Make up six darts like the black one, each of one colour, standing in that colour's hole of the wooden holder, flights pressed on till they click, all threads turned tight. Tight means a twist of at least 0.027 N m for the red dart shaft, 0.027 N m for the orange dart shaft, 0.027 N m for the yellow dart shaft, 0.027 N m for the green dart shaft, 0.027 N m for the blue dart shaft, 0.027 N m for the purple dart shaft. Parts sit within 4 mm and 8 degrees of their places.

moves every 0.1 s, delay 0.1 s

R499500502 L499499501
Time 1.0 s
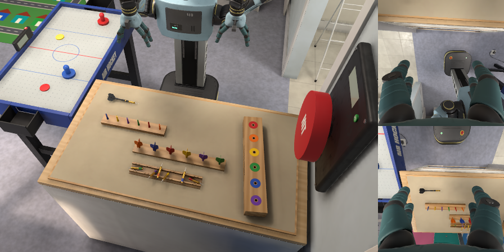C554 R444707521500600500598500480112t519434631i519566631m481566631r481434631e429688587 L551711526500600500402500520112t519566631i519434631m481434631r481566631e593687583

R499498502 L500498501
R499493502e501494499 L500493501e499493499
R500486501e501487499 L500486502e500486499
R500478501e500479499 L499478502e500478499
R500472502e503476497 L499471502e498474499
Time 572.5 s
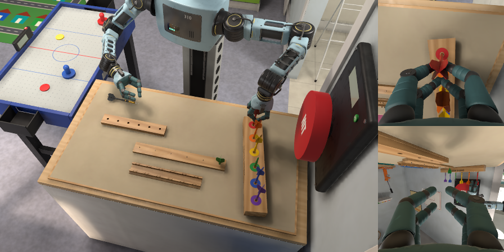C554 R443752483565518426575500566015t518484631i519516631m481516631r481484631e402749599 L572746447498600507596504472000t520506628i519491629m481496629r481505629e616693506

L491507507499574500500
L493507509499574500500
L495507511500574500500
L497507512500573500500e504500509
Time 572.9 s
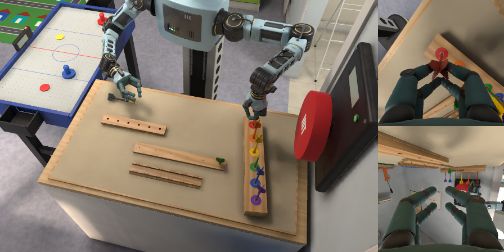C554 R443752483565518426575500566015t518484631i519516631m481516631r481484631e402749599 L569746449504600505542503409000t520506628i519491629m481496629r481505629e615693504

L500507512500569500500
L501503509500550501500
L501499505
hold
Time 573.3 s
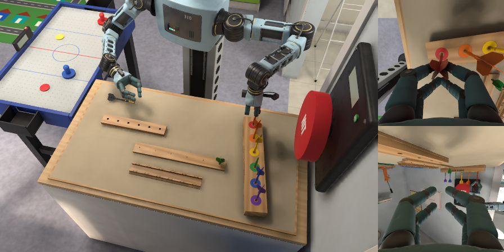C554 R443752483565518426575500566015t518484631i519516631m481516631r481484631e402749599 L568746452507600501472503404000t520506628i519491629m481496629r481505629e616693507

L501499500
hold
hold
L500499502
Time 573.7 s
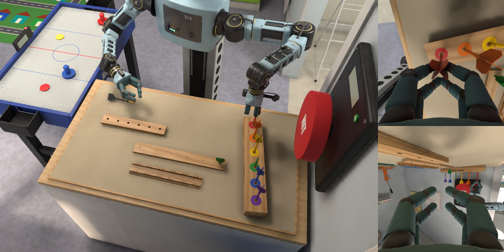C554 R443752482565519426575500566015t518484631i519516631m481516631r481484631e402749599 L568746452507600501468503405000t519506628i519491629m481496629r481505629e617693508

hold
hold
hold
hold
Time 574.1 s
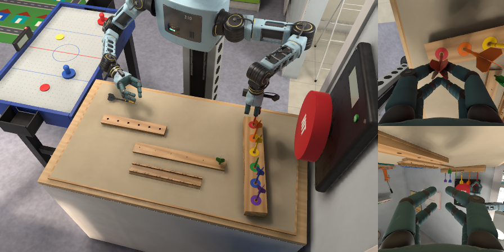C554 R443752482565519426575500566015t518484631i519516631m481516631r481484631e402749599 L568745452506600501468503405000t519506628i519491629m481496629r481505629e617693508

hold
hold
hold
hold
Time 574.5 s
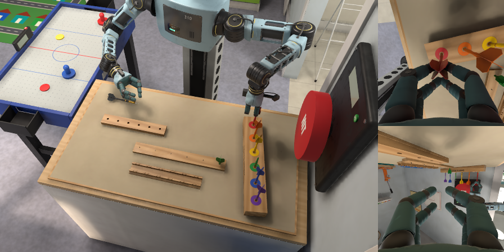C554 R443752482565519426575500566015t518484631i519516631m481516631r481484631e402749599 L568745452506600501468503405000t519506628i519491629m481496629r481505629e617693508

hold
hold
hold
hold
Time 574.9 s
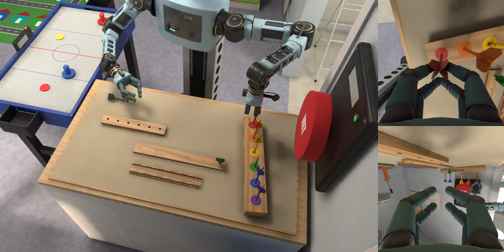C554 R443752482565519426575500566015t518484631i519516631m481516631r481484631e402749599 L568745452506600501468503405000t519506628i519491629m481496629r481505629e617693508

hold
hold
hold
hold
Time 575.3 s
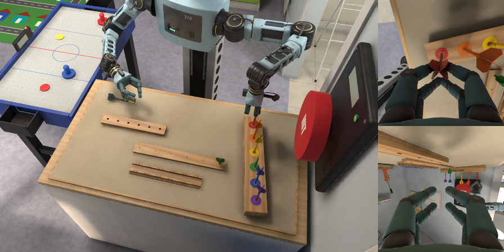C554 R443752482565519426575500566015t518484631i519516631m481516631r481484631e402749599 L568745452506600501468503405000t519506628i519491629m481496629r481505629e617693508

hold
hold
hold
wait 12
Lt499482490i500530481m500529480r500471480
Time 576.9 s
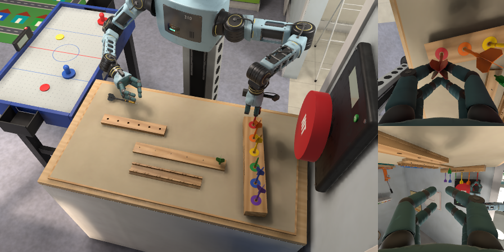C554 R443752482565519426575500566015t518484631i519516631m481516631r481484631e402749599 L568746452506600501468503405000t519506628i519491629m481496629r481505629e617693508

Lt500497499i500506498m500505498r500495498
Lt500502500i500498500m500498500r500502500
Lt500504500i500497500m500496500r500504500
Lt500507500i500494500m500491500r500509500
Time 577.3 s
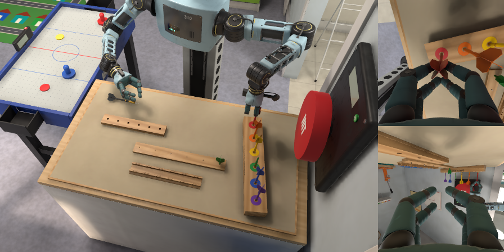C554 R443752482565519426575500566015t518484631i519516631m481516631r481484631e402749599 L568745452506600501468503405004t519508629i519489630m481493630r481507630e617693508

Lt500509501i500493500m500491500r500509500
Lt499510503i500492501m500492501r500508501
Lt499504502i500497501m500495501r500505501
hold
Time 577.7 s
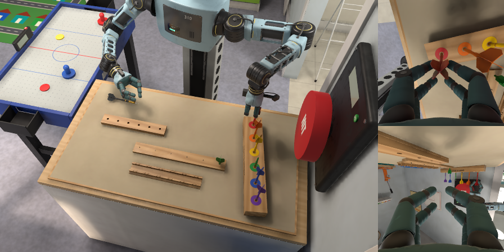C554 R443752482565519426575500566015t518484631i519516631m481516631r481484631e402749599 L568746452506600501468503405021t519518630i519481631m481485630r481516630e617693508

hold
L500497501m500499500r500501500
L500490501m500499500
L500480501
L500469501
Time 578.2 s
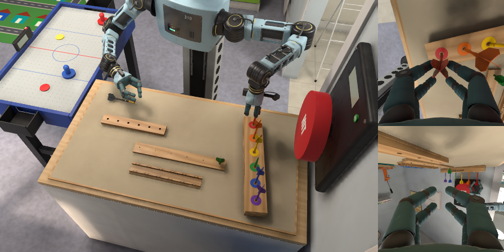C554 R443752482565519426575500566015t518484631i519516631m481516631r481484631e402749599 L568744452506600501468503405020t518518631i519482631m481482631r481518631e617693508

L499466500
L498473499500499500500
L493486493500496500500
L485497483499491500500
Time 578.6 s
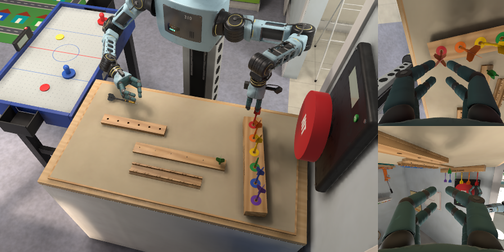C554 R443752482565519426575500566015t518484631i519516631m481516631r481484631e402749599 L568734452506600501468503405020t518518631i519482631m481482631r481518631e616693507

L475508471499484501500
L465518459498478501500
L458526451498473502500
L454530447498471502500
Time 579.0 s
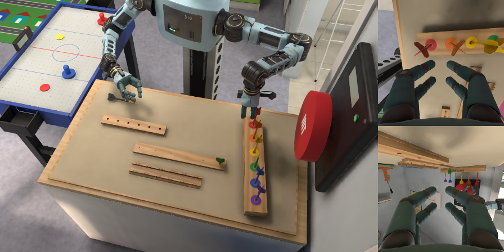C554 R443752482565519426575500566015t518484631i519516631m481516631r481484631e402749599 L559737441505600501487502401020t518518631i519482631m481482631r481518631e611696495

L454532445498470502500
L454533445497470502500
L455533446497470502500e448519461
L457531448497471502500e446515466
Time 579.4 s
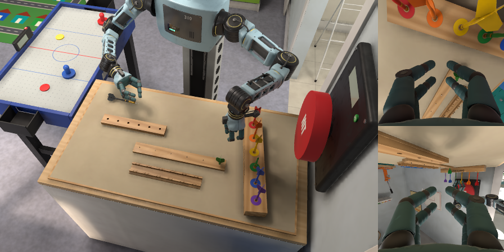C554 R443752482565519426575500566015t518484631i519516631m481516631r481484631e402748599 L543748422502600502522501402020t518518631i519482631m481482631r481518631e596705478

L462527454497475501500e449510473
L471521465497480501500
L481514477497487501500
L490507488498493501500
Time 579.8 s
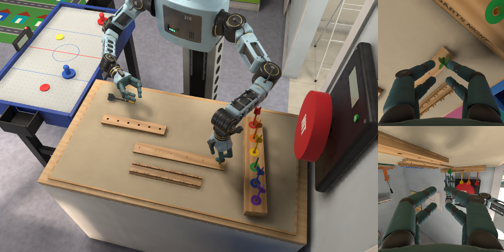C554 R443752482565519426575500566015t518484631i519516631m481516631r481484631e402749599 L531757407501600501548501412020t518518631i519482631m481482631r481518631e578709468

hold
L500500499499499500500
hold
hold
L500499501
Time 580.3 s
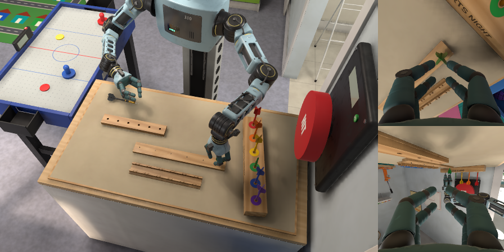C554 R443752482565519426575500566015t518484631i519516631m481516631r481484631e402749599 L529758405500600500552500415020t518518631i519482631m481482631r481518631e575710467

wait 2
L500502501
L501507501
L501514501
L501519501
L501522501
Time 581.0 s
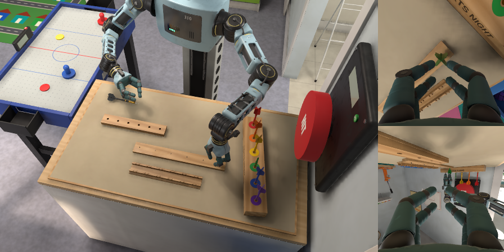C554 R443752482565519426575500566015t518484631i519516631m481516631r481484631e402749599 L529760405500600500552500415020t518518631i519482631m481482631r481518631e575711467

L501522501
L501518501
L500513501
hold
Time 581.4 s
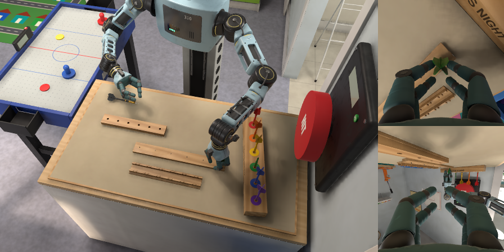C554 R443752482565519426575500566015t518484631i519516631m481516631r481484631e402749599 L530768405500600500552500415020t518518631i519482631m481482631r481518631e575713467

hold
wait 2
Lt500496500i500505500m500505500r500495500
hold
Lt500496500i500505500m500505500
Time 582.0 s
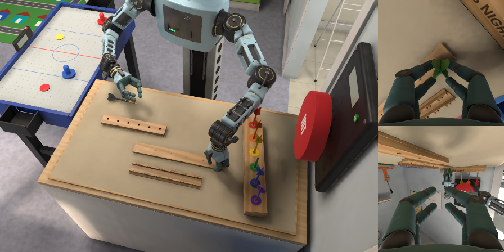C554 R443752482565519426575500566015t518484631i519516631m481516631r481484631e402749599 L530770405500600500552500415019t518517631i519482631m481483631r481517631e574714467

Lt500496500i500505500m500505500r500495500
Lt500496500i500505500m500505500r500495500
Lt500496500i500505500m500505500r500495500
Lt500498500i500501500m500505500r500495500
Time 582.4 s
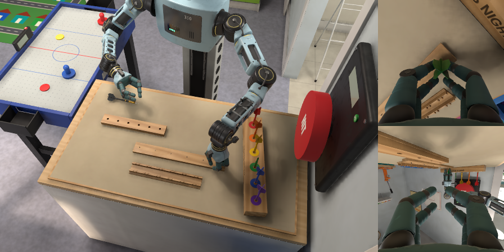C554 R443752482565519426575500566015t518484631i519516631m481516631r481484631e402749599 L530770405500600500552500415008t518512631i519488631m481489631r481511631e574714467

Lt500501500m500505500r500495500
Lt500499500i500504499m500501500r500499500
Lt500486493i500523488m500519489r500481489
Lt500473484i500539472m500535472r500465472
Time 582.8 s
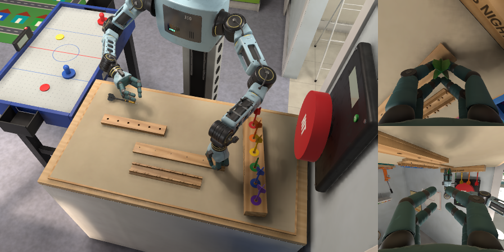C554 R443752482565519426575500566015t518484631i519516631m481516631r481484631e402749599 L530770405500600500552500415007t518512631i519489632m481493632r481507631e574714467

Lt500467476i500545458m500543458r500458458
Lm500541459r500459460
Lt500470478m500541460
L501496501t500470479
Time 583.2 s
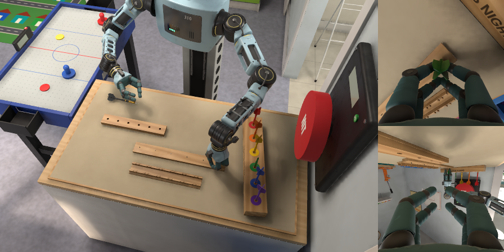C554 R443752482565519426575500566015t518484631i519516631m481516631r481484631e402749599 L530770405500600500552500415000t518508629i519492630m481495630r481504629e574714467

L501489501
L501485500500497500500
L502485499500492500500
L506485495500481500500
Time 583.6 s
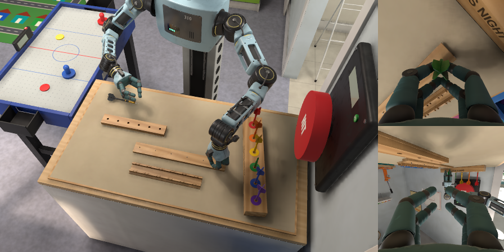C554 R443752482565519426575500566015t518484631i519516631m481516631r481484631e402749599 L530767405500600500552500415000t518508629i519492630m481495630r481504629e575713467

L510483490500467500500
L515481486500453500500
L519480485500443500500
L522480486500437500500
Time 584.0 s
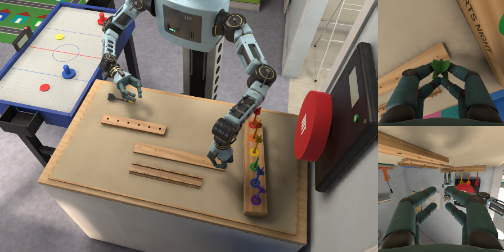C554 R443752482565519426575500566015t518484631i519516631m481516631r481484631e402749599 L533762402500600500577500437000t518508629i519492630m481495630r481504629e573712467

L524481489500435500500
L525482492500434500500e502490499
L524482495500434500500
L524483497500434499500
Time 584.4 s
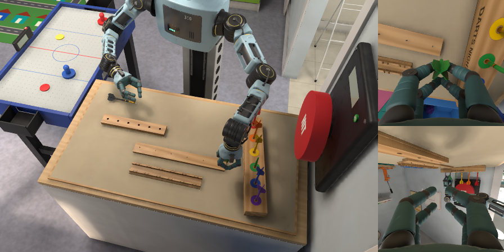C554 R443752482565519426575500566015t518484631i519516631m481516631r481484631e402749599 L540756397499600500600501507000t518508629i519492630m481495630r481504629e573709466

L523484500499434499500
L522485502499434499500
L521486505500434500500
L519486506500434500500
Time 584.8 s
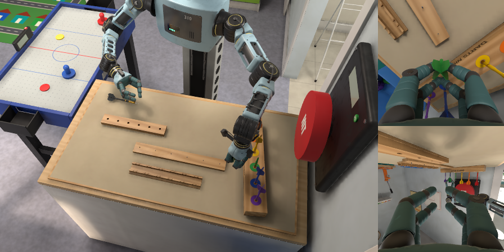C554 R443752482565519426575500566015t518484631i519516631m481516631r481484631e402748599 L548750396500600500566500575000t518508629i519492630m481495630r481504629e576707467

L517486508500434500500
L515487508500434500500e512497506
L514488509500434500500
L512489509500434500500
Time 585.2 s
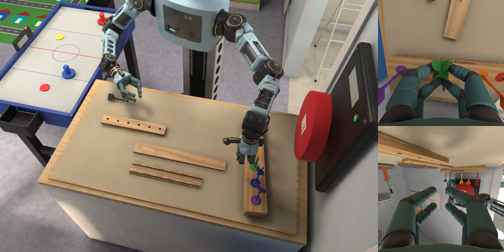C554 R443752482565519426575500566015t518484631i519516631m481516631r481484631e402749599 L555746398500600500493500600000t518508629i519492630m481495630r481504629e580707468

L510489509500434500500
L509490509500434500500
L507490508500434500500
L507491506500434500500
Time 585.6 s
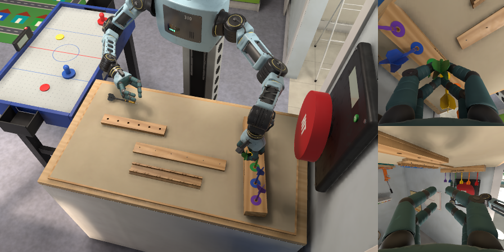C554 R443752482565519426575500566015t518484631i519516631m481516631r481484631e402749599 L558742400500600500425500566000t518508629i519492630m481495630r481504629e584707470

L505492505500434500500e503498502
L506492504500434500500
L506493504500434500500
L507495504500438500500
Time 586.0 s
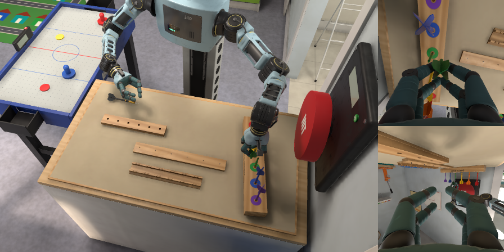C554 R443752482565519426575500566015t518484631i519516631m481516631r481484631e402748599 L561740402500600500400500494000t518508629i519492630m481495630r481504629e585706471

L507499503500444500500
L505502502500457500500
L504504501500471500500
L502503501500484500500
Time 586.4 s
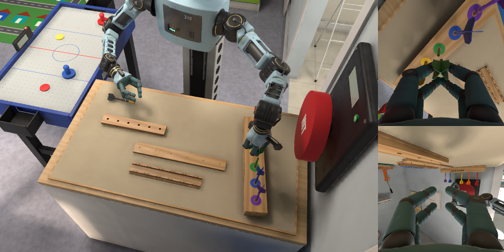C554 R443752482565519426575500566015t518484631i519516631m481516631r481484631e402748599 L563739402500600500426500433000t518508629i519492630m481495630r481504629e586707472

hold
hold
hold
hold
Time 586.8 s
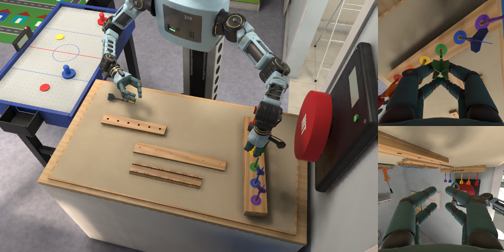C554 R443752482565519426575500566015t518484631i519516631m481516631r481484631e402748599 L564740402500600500436500423000t518508629i519492630m481495630r481504629e587708472

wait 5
L500501501
L500502500502500499500
L501505500503500499500t500471480i500544458
L501506499503500499500
L501507500502500499500
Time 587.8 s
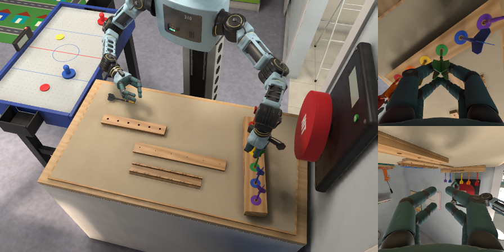C554 R443752482565519426575500566015t518484631i519516631m481516631r481484631e402748599 L564741402500600503436502423000t518508629i519492630m481495630r481504629e585708471

L500507501
L500510501
L500513501
L500515501
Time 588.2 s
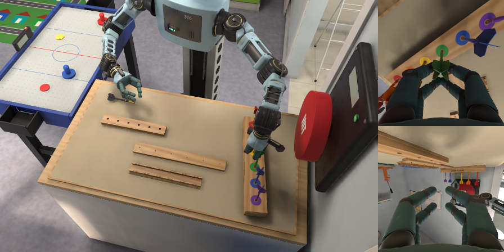C554 R443751482565518426575500566015t518484631i519516631m481516631r481484631e402748599 L564743402501600503436503423000t518508629i519492630m481495630r481504629e584708471

L501516500
L501515500t500470479i500543460
hold
hold
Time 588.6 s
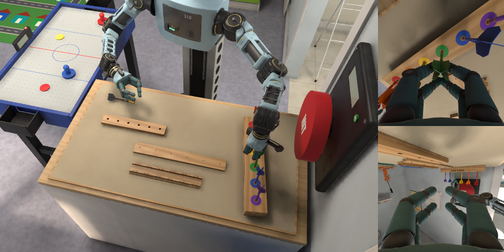C554 R443752483565518426575500566015t518484631i519516631m481516631r481484631e402748599 L564745402502600502436503423000t518508629i519493630m481495630r481504629e584709471

hold
L505508501502524501500
L508503504502549501500e509496504
L511503504502568500500e512495506
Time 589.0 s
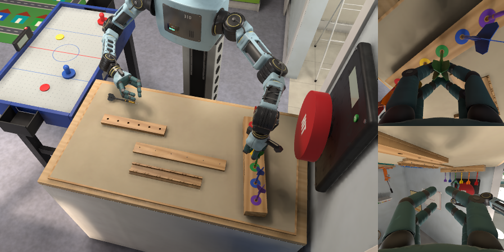C554 R443752483565518426575500566015t518484631i519516631m481516631r481484631e402749599 L564745402503600502426503432000t518508629i519493630m481495630r481504629e585709471

L513503504502574500500e512495506
L513503503502575500500e510497506
L513503501502575500500e508498505
L512503498501575500500e507497504
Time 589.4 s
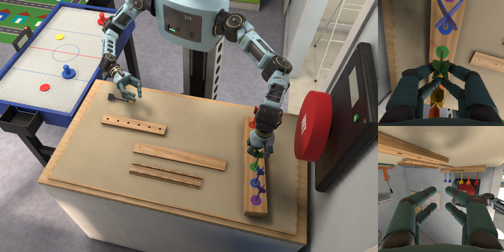C554 R443752482565519426575500566015t518484631i519516631m481516631r481484631e402749599 L568744403505600500401505511000t518508629i519492630m481495630r481504629e589707473

L511503495501576500500e504497502
L509503493501576499500e502497502
L507503492501576499500
L505503490501575499500
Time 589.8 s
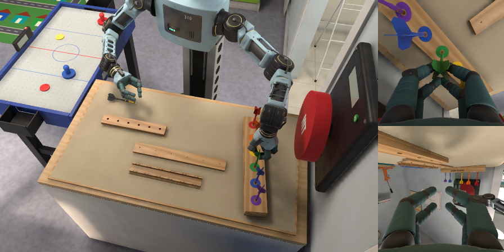C554 R443751482565519426575500566015t518484631i519516631m481516631r481484631e402749599 L571744401504600497446505584000t518508629i519492630m481495630r481504629e591706474

L503503489501575499500
L500503489500575499500
L498503490500576499500
L495503491500576499500
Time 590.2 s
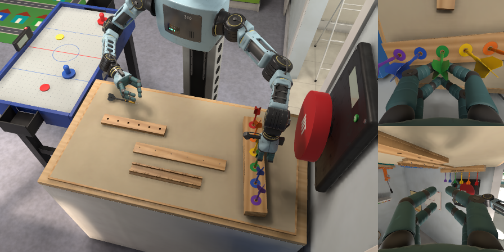C554 R443752482565519426575500566015t518484631i519516631m481516631r481484631e402749599 L572744397501600495530504595000t518508629i519492630m481495630r481504629e589706473

L493503492500576499500
L491503493500575499500
L490503495500575499500
L489503498500575499500e489497494
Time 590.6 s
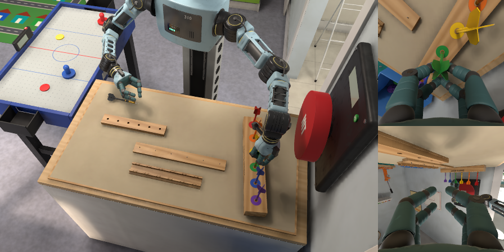C554 R443752482565519426575500566015t518484631i519516631m481516631r481484631e402749599 L569744395497600496593504537000t518508629i519492630m481495630r481504629e585705471

L488503501499575499500e494497496
L489503503499575499500e497497499
L490503505500576500500
L492503508500576500500
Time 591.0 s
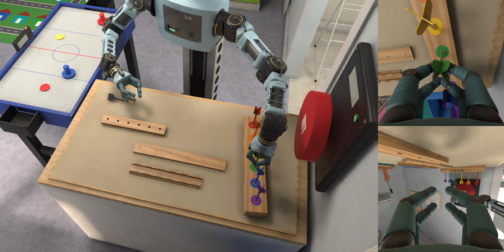C554 R443752482565519426575500566015t518484631i519516631m481516631r481484631e402749599 L565744395496600499588503452000t518508629i519492630m481495630r481504629e582704469

L493503510500576500500
L495503511500575500500
L497502511500571500500
L499498509500551500500
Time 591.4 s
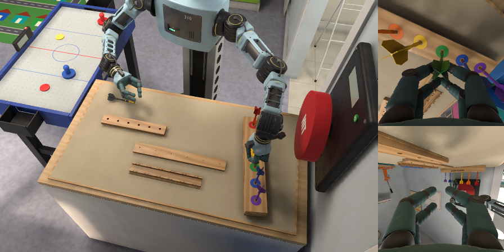C554 R443752482565519426575500566015t518484631i519516631m481516631r481484631e402749599 L563745398498600503518503402000t518508629i519492630m481495630r481504629e582704469

L500492505500528500500
L501484503
L500478502500501500500
L499482501500493500500
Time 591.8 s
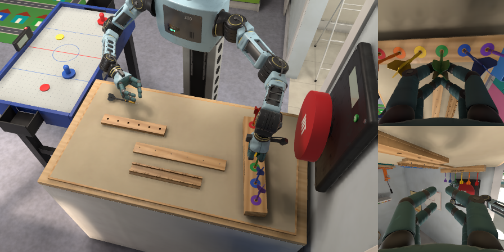C554 R443752482565519426575500566015t518484631i519516631m481516631r481484631e402749599 L563742399499600504484503401000t518508629i519492630m481495630r481504629e584703470

L499490499500484500500
L501497496500466500500
L502499493500448500500e494497498
L503500492499436500500e495498498
